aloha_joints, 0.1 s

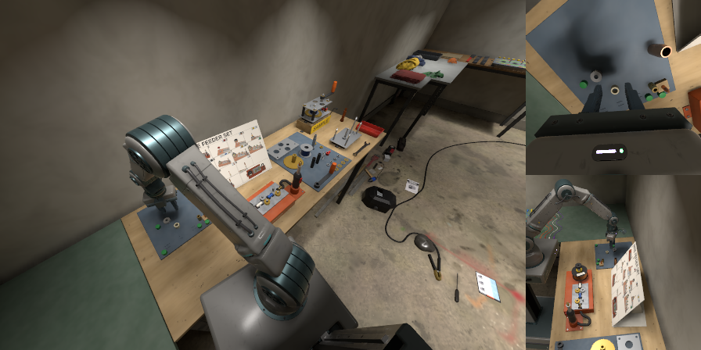R joints -26 43 -1 94 1 42 37, 561 230 97, 0 0 -100, -22 -98 0, 41. Torso joints 594. Base. Camera -9 107 765, 57 -36 -73, -54 -84 0
[-0.445, 0.759, -0.021, 1.645, 0.019, 0.742, 0.638, 0.38, 0.594, 0.000, 0.000, 0.000]

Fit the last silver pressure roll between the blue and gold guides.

[-0.492, 0.838, -0.028, 1.540, 0.026, 0.767, 0.699, 0.38, 0.594, 0.000, 0.000, 0.000]
